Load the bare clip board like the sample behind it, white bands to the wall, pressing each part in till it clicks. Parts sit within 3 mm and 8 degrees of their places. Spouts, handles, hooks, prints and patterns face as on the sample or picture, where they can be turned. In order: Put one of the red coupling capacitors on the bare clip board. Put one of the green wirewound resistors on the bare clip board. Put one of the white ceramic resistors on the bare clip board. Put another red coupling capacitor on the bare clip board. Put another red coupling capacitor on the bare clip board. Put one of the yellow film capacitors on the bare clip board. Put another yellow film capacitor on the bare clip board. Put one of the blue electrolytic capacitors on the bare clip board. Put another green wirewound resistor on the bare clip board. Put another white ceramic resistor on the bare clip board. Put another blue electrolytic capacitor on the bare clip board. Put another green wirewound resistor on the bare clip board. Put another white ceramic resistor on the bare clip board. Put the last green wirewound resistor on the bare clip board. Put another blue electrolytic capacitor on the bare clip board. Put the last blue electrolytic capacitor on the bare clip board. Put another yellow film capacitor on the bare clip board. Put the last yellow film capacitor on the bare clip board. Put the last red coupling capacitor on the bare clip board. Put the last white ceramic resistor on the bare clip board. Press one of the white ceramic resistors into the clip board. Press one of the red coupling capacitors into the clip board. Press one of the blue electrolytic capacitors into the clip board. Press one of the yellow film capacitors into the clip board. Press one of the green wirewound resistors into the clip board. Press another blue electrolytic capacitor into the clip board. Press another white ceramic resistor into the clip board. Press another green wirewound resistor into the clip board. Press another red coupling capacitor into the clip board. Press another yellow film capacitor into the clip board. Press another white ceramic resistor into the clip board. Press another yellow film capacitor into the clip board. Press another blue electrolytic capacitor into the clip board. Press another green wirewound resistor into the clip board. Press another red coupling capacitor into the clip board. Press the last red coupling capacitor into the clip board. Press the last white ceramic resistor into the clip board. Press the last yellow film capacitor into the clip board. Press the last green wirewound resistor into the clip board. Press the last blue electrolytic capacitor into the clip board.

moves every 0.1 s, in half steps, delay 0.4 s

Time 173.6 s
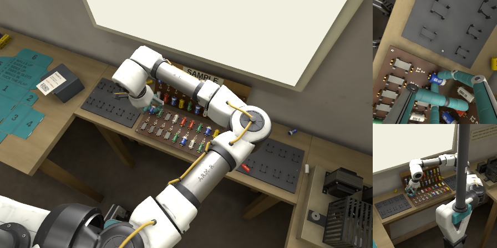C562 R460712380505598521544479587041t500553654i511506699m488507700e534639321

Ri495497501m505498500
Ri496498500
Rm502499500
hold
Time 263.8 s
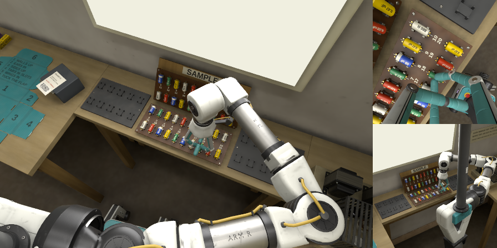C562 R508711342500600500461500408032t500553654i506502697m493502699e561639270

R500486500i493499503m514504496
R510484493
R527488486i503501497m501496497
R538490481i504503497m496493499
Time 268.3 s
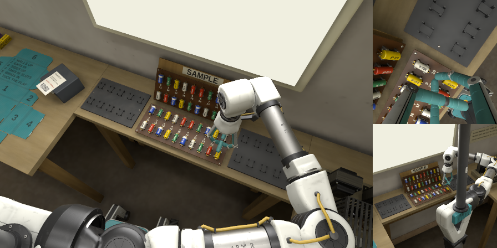C562 R528708345499600500461499408032t500553654i506503699m494503700e562637261

R498532501
R500532500i499500501
R500528500i498501503m502500501
R500516500i495500503
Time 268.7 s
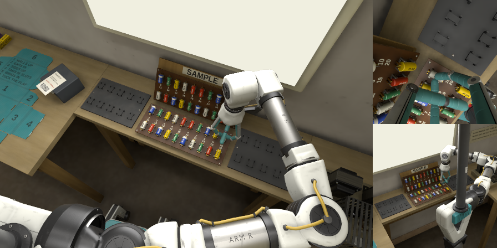C562 R531710352499600500461499408032t500553654i506503699m494503700e561638268

R500504500i492499503m504501502
R498496501i491498502m506501501
R496488500i492499502m508501499
R481486506
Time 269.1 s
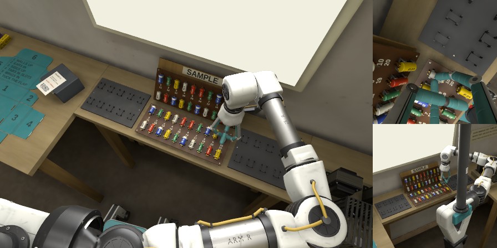C562 R531710352500600500461500408033t500553654i507503698m493503699e561638268

R466488511
R453490517i506503498m499498499
R451496518i507504498m498498499
R462504513i501500497
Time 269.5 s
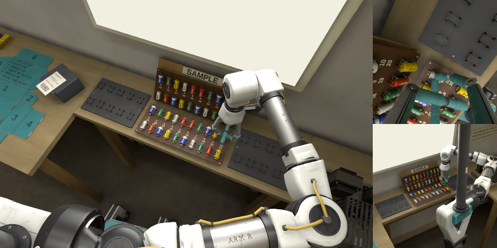C562 R532709352500600500461500408032t500553654i504504702m493504702e561638268

R478514505i497498498
R489526500
R495532498
R499532498i498499500m497501501
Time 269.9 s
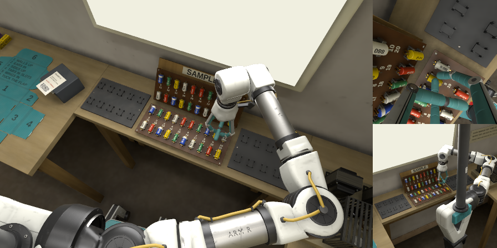C562 R525708355500600500461500408035t500553654i510506701m495503700e560638273

R502528499i495500500m494502503
R502516499i491500500m491504506
R502502499i485501498m494502505
R501492497i480501496m495501505
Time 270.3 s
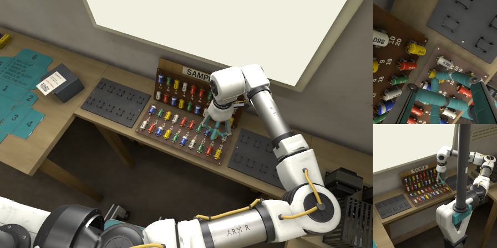C562 R523710356500600501461500408031t500553654i509503699m497502697e560639274

R497484499i477500493m495501505e501490497
R482484504i477499491
R464486512i504498499m502501500
R455490516i512497502m507501497
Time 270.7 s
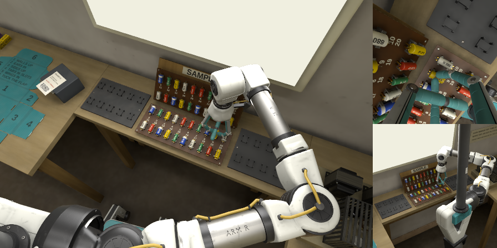C562 R524710356500600500461500408032t500553654i509504702m496502697e560639274

R453498517i510498502
R464508512
R479516507
R490526502
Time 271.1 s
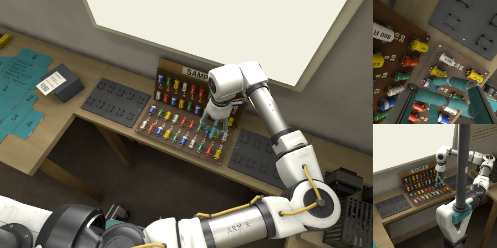C562 R521708357500600500461500408032t500553654i500504698m490503702e560638276

R497532499
R499532498
R500528500i497502502
R500518500i494503504m499502503
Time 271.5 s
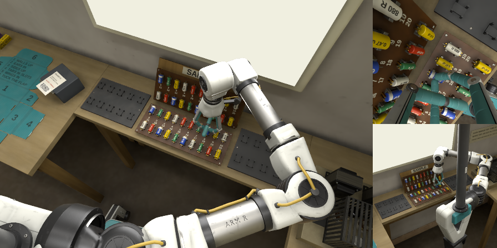C562 R516709359500600500461500408032t500553654i506503699m494503700e558638281

R500504500i490502503m499503504
R500494500i488503502m499503504
R496488500i489504501m500504503
R480490505
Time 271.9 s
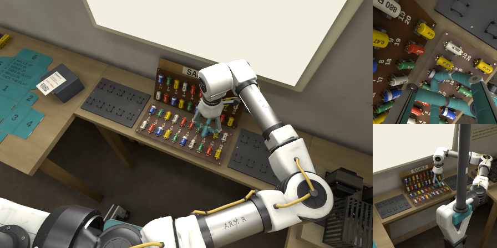C562 R515710359500600500461500408032t500553654i507502698m495502698e558639281

R465494509i502500497m503499496
R453500517i509500498m503497496
R453504517i505498498
R464512512
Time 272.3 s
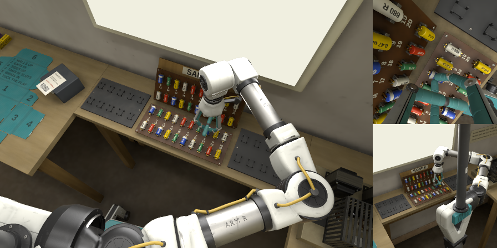C562 R516708359500600500461500408032t500553654i503504702m492505703e558638281

R479518507i498499500
R492526501
R497532499i499500500e499506498
R499530498i497500500
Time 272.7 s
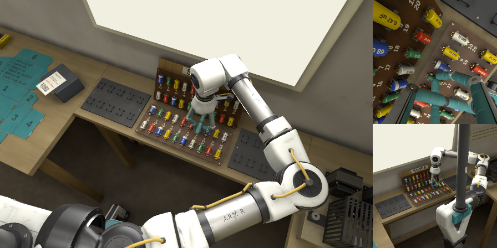C562 R509709362500600500461500408033t500553654i508504700m494504699e557639286

R499520498i493501499m504500500
R499506498i490502499m506500500
R499494498i486503498m508501500
R499484498i484503498m510501500
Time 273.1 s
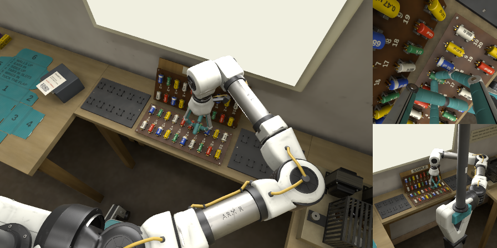C562 R508712362500600500461500408035t500553654i509502700m492503699e556639287

R496476500i482503497m512501499
R482476504
R465478509
R452486515i499497497m500498497
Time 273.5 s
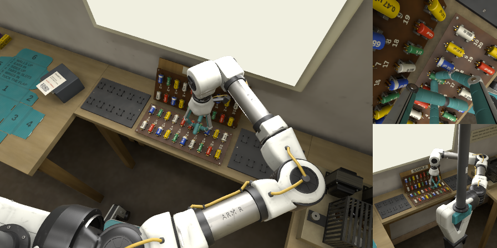C562 R508712362500600500461500408035t500553654i508503700m492503701e556639287

R452496519
R464504514
R479514507i500499500
R492526501
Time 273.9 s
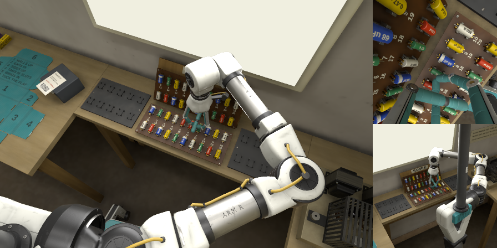C562 R505709363500600500461500408033t500553654i503507701m494505702e555638289

R497532499
R497530499m501500501
Ri499501502m501501502
R498516501i498502504m502503502
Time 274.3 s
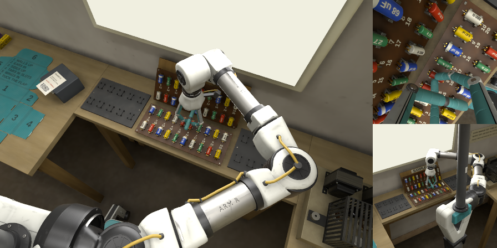C562 R500710366500600500461500408032t500553654i506503699m494503699e553638294

R500504500i494501503m504503501
R497494499i491500503m508503499
R497486499i492501503m510502497
R497488497
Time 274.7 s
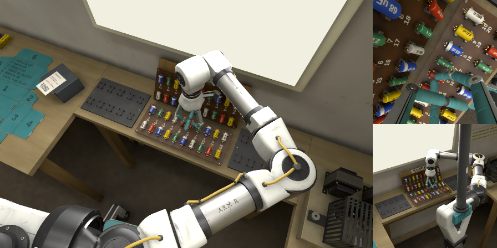C562 R500710365500600500461500408033t500553654i506502697m492503701e553639294

R497490497i501501497m499497499
Ri505504498
Ri502501497
Ri499500499
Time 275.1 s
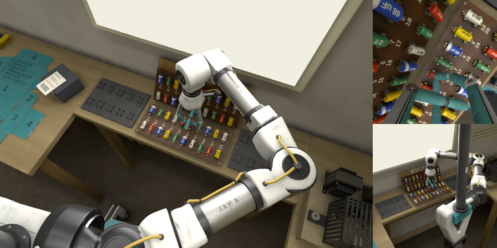C562 R500709366500600500461500408032t500553654i505502702m496507701e553639294

hold
R496498500
R483498506
R468496512
R455498518
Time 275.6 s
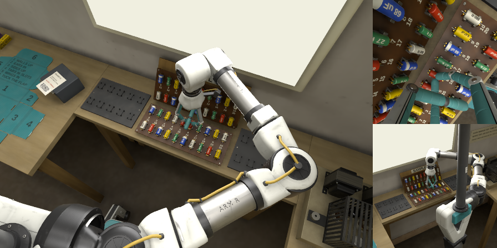C562 R500708366500600500461500408033t500553654i507504700m494504700e553638294

R454502519
R464508512e485500526
R479516507
R490526502
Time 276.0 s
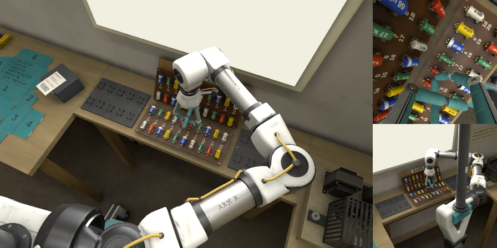C562 R498708367500600500461500408032t500553654i506503699m494503700e552638296

R497532499
R499532498
R500528500i497500502m499500501
R500518500i496501503m498501502
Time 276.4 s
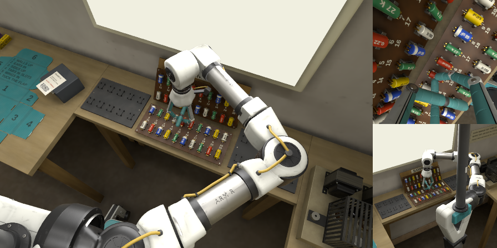C562 R493709369500600500461500408032t500553654i506503699m494503700e550638301

R500506500i492501503m497502504
R500494500i490501502m497503504
R496488502i491502502
R481488506
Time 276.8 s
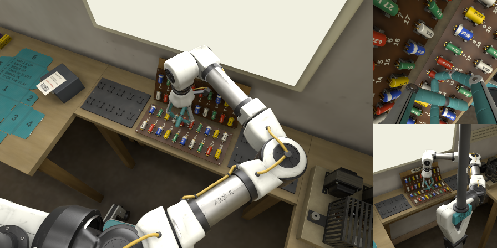C562 R492710369499600500461500408031t500553654i507502698m495502698e549639301

R464488512i504500497m503498497
R450494516i511502498m503498497
R451498518i506500497
R464506512i499500500
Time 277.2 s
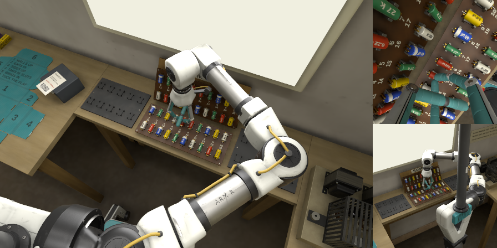C562 R493709369500600500461500408033t500553654i504504702m492505702e549638301

R481516506i495499500
R492526501
R497532499i498499500
R499530498
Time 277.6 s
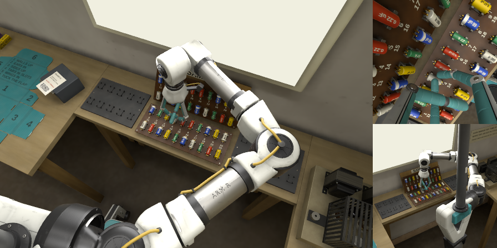C562 R486708372500600500461500408034t500553654i510504699m495503699e546638306

Ri496499500m498501503
R500518500i493500501m497503504
R500504500i491500502m498503505
R500494500i489501502
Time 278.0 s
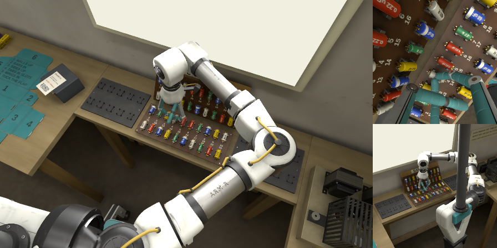C562 R484710372499600500461500408032t500553654i508503699m495502698e545639307

R496488500i489501500m497505504
R482486504
R466486511i502500497m501500497e484490523
R453490517i508502498
